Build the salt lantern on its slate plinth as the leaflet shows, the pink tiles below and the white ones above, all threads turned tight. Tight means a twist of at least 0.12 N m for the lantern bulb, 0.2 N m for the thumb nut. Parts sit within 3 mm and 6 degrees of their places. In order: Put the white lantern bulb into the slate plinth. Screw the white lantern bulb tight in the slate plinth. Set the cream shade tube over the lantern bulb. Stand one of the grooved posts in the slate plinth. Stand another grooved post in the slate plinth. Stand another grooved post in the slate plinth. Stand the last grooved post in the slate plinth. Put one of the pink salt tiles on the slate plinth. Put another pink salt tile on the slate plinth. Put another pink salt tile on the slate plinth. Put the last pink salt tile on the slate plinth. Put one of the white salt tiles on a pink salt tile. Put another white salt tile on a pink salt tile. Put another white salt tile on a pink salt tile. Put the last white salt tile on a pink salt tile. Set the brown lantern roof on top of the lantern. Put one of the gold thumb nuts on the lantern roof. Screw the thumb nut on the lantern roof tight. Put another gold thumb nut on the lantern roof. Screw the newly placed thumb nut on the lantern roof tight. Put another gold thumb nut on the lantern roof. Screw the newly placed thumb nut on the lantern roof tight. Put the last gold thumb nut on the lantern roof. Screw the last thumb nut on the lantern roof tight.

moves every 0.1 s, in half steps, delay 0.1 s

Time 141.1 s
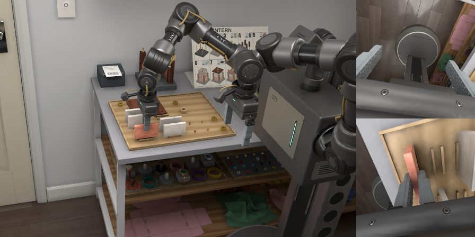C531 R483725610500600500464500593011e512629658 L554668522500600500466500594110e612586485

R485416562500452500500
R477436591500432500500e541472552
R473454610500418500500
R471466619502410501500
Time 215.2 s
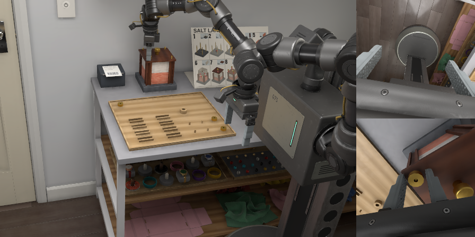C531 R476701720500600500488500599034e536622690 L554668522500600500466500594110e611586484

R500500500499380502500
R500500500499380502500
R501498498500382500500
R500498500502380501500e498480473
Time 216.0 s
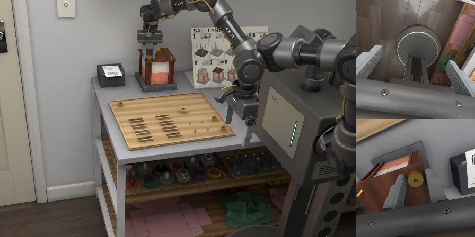C531 R476701720500600500406500467034e535615682 L554668521500600500466500594110e612586485

R499500502499380502500
R500500500500380500500
R500500500500382500500
R500498500499382502500
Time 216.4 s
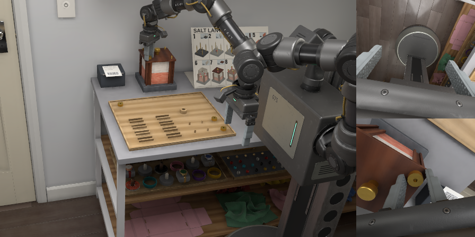C531 R476701720501600500467500406034e533614678 L554668522500600500466500594110e612586485

R500500500499382502500
R500500500500380500500
R500500500500380500500
R500498500500382500500
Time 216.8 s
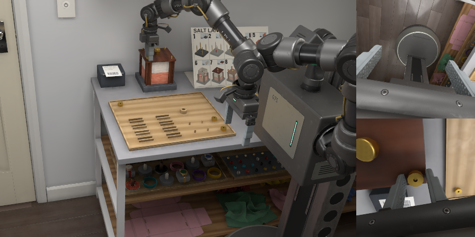C531 R476701720500600500553500415034e530615675 L554668522500600500466500594110e612586485

R501500498500398500479
R500500500499480502500
R500500500499568502500
R502500501500612500500
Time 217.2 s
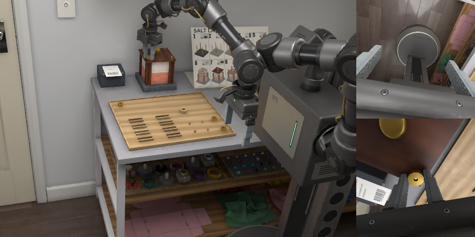C531 R476701720500600500581500442025e528616673 L554668521500600500466500594110e612586485

R502500501500622500500
R500500500500622500500
R501500498500622500500
R501500498500620500500
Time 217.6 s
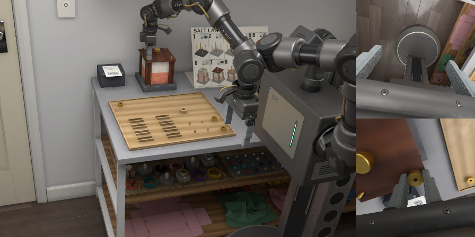C531 R476701720500600500506500400024e532614676 L554668521500600500466500594110e612586485

R501500498500618500500
R501500498500620500500
R501500498500620500500e507502513
R501500498500620500500
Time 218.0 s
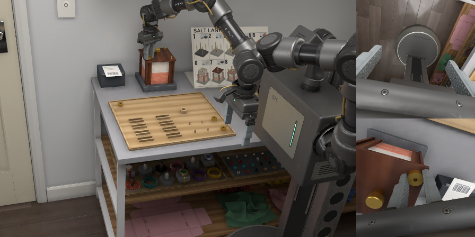C531 R476701721500600500426500433024e535614680 L554668522500600500466500594110e612586485

R501500498500620500500
R500500497500618500500
R500500497500620500500
R500500497500620500500
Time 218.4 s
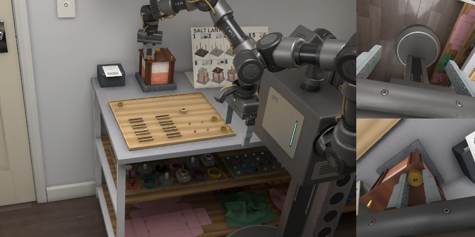C531 R477701721500600500401500515024e536615684 L554668522500600500466500594110e612586485

R500500497500620500500
R500500497500618500500
R498500499500620500500
R498500499500620500500
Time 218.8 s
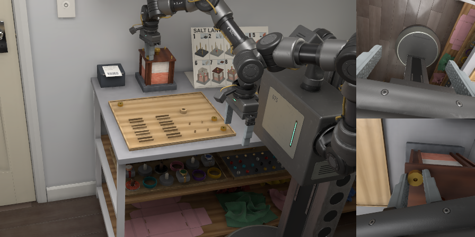C531 R477701721500600500450500587024e536619688 L554668522500600500466500594110e612586485

R498500499500620500500e500516513
R498500499502622501500
R498500499502620501500
R498500499502620501500
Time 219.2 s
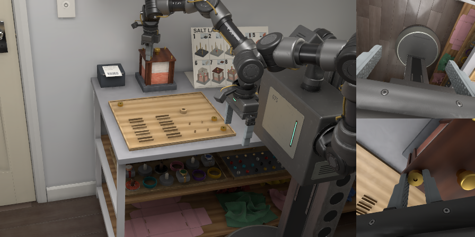C531 R477701720501600500536500593024e536622691 L554668522500600500466500594110e612586485

R498500499502604501510
R497500500500520500500
R497500500500432500500
R500498500500388500500
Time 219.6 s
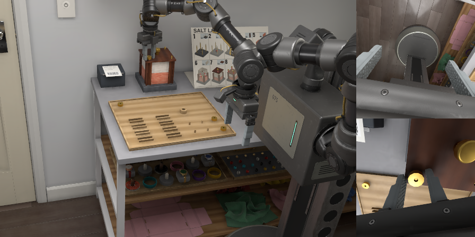C531 R476701720501600500570500572034e535626693 L554668522500600500466500594110e612586484

R501498498499380502500
R502498501499378502500
R500500500500380500500
R500500500502380501500
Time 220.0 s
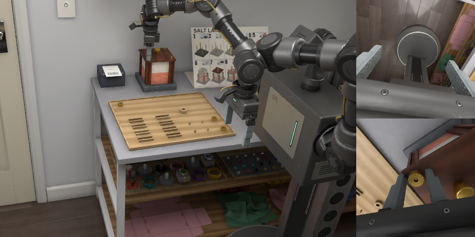C531 R476701720500600500488500599034e536622691 L554668522500600500466500594110e612586485

R500500500502380501500
R500498500500380500500
R501498498500382500500
R500500500500380500500
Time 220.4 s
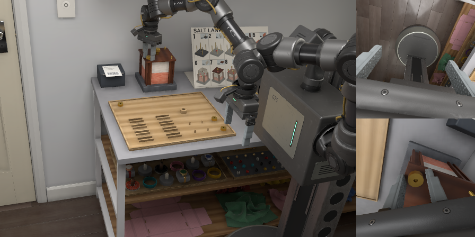C531 R476701720500600500415500553034e536618687 L554668522500600500466500594110e612586485

R500500500500380500500
R500498500500380500500
R500500500499380502500e493488477
R500500500499382502500
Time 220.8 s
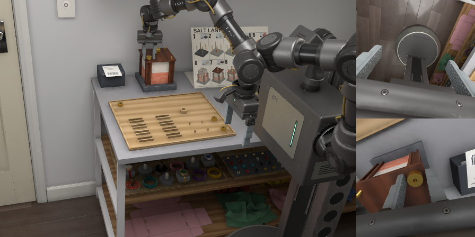C531 R476701720500600500406500467034e536615683 L554668522500600500466500594110e612586485

R501498498500382500500
R500498500500380500500
R500500500500380500500
R500500500499382502500
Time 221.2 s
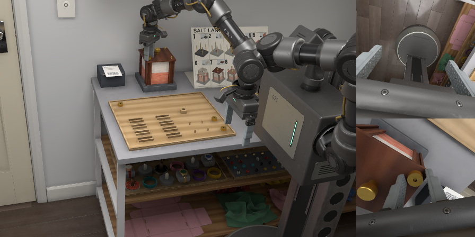C531 R476701720501600500466500406034e533614678 L554668521500600500466500594110e612586485

R500500500499380502500
R500500500500380500500
R500500500500382500500
R500498500500380500500
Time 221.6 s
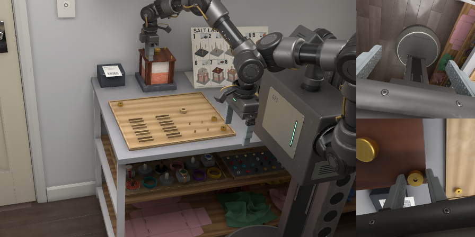C531 R476701720500600500552500415034e530615675 L554668522500600500466500594110e612586485

R500500500500388500485
R500500500500430500500
R502500501498472499500
hold
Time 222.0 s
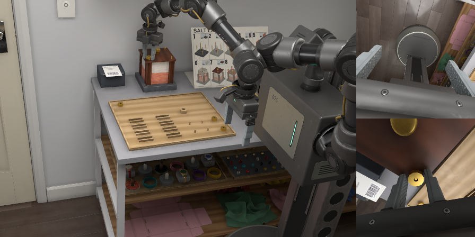C531 R476701720500600501593500464025e527617673 L554668522500600500466500594110e612586485

R500500500
hold
R500500500500502500493
hold
R500500500500500500504
hold
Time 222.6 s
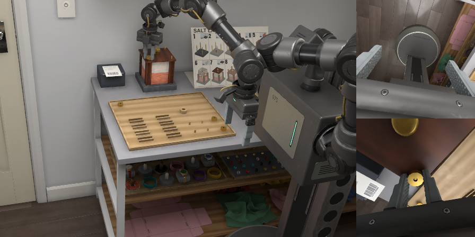C531 R476701720501600500594500465024e527617673 L554668522500600500466500594110e612586485

hold
R500500500500550500500
R500500500500600500500
R500500500500620500500
R500500500500620500500
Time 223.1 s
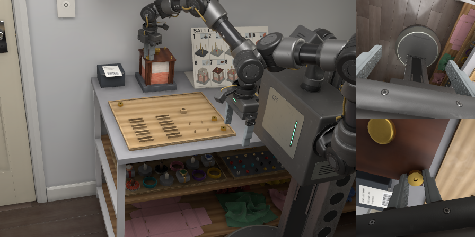C531 R476701720501600500567500426024e528616674 L554668521500600500466500594110e612586485

R500500500502618501500
R500500500502620501500
R501500498500622500500
R501500498500622500500
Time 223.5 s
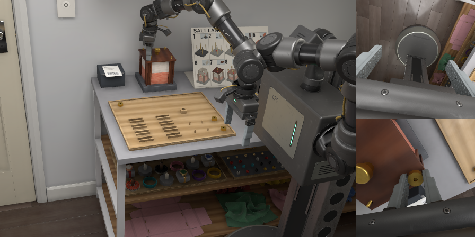C531 R476701720500600500485500401024e532614677 L554668522500600500466500594110e612586485

R501500498500618500500
R501500498500620500500
R501500498500620500500
R500500497500618500500
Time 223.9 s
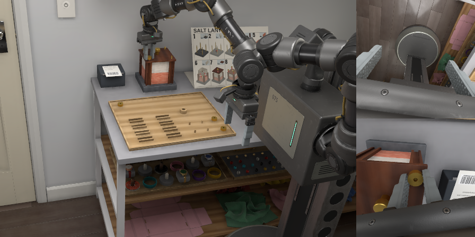C531 R476701721500600500413500450024e535614681 L554668522500600500466500594110e612586485

R500500497500618500500e505506514
R500500497500620500500
R500500497500620500500
R500500497500620500500
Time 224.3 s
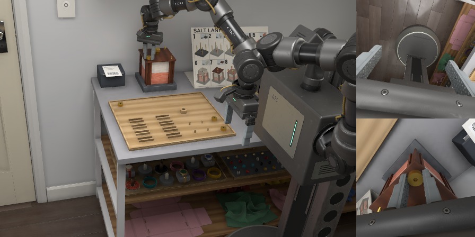C531 R477701721500600500407500536024e536616685 L554668522500600500466500594110e611586484

R500500497500620500500
R498500499499620502500
R498500499499618502500
R498500499500618500500
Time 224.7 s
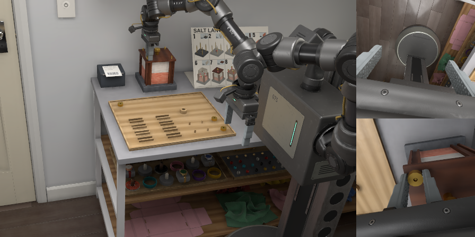C531 R477701721500600500470500595024e536620689 L554668522500600500466500594110e611586484

R498500499500620500500
R498500499502620501500
R498500499502620501500
R498500499499604502510
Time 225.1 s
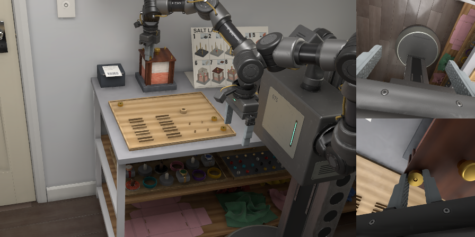C531 R477701720500600500555499583024e535624693 L554668522500600500466500594110e612586484

R498500499499520502500e500500500
R498500499500432500500
R500500500500388500500
R499498502500380500500
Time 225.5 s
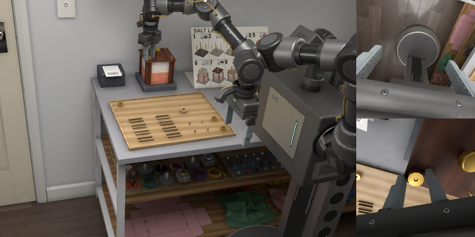C531 R477701720501600500552499585034e535625693 L554668521500600500466500594110e612586485

R499500502499378502500
R500498500499380502500
R501500498502382501500
R500498500502380501500
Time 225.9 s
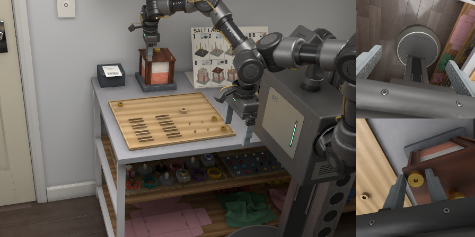C531 R476701720500600500466500594034e536621690 L554668522500600500466500594110e612586485

R500498500500380500500
R500498500500382500500
R500500500500382500500
R500500500500380500500
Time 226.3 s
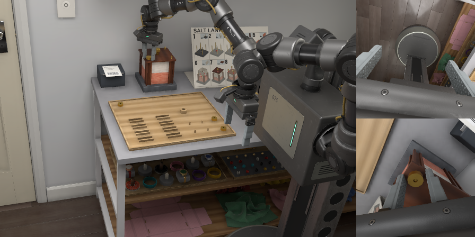C531 R476701720500600500406500533034e536617686 L554668522500600500466500594110e612586485

R500500500500380500500
R500500500499380502500
R500500500499380502500
R500498500500380500500e488492476
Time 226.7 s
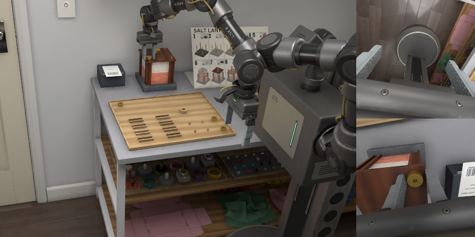C531 R476701720500600500415500447034e535615682 L554668521500600500466500594110e612586485

R500498500500380500500
R501500498500380500500
R500500500499382502500
R500500500499382502500
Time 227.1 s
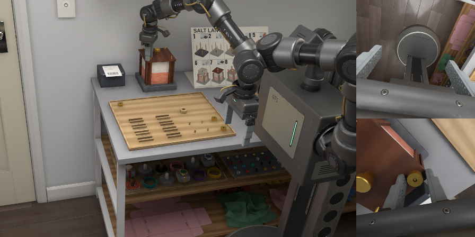C531 R476701720501600500489500401034e532614678 L554668521500600500466500594110e612586484

R502500501500382500500
R502500501500380500500
R500498500500380500500
R500498500500382500500
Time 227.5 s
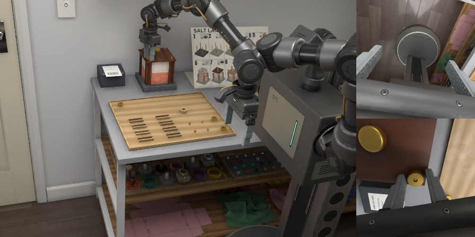C531 R477701720500600500570500429034e529615675 L554668522500600500466500594110e612586484

R500500500500382500500
R500500500498398499485
R500500500498478499500
R500500500499566502500
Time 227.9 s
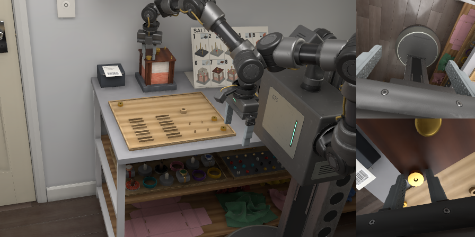C531 R476701720501600501600499496030e526618672 L554668522500600500466500594110e612586484

R498500499499606502500
R500500500500614500500
R500500500500616500493
R498500499500616500504
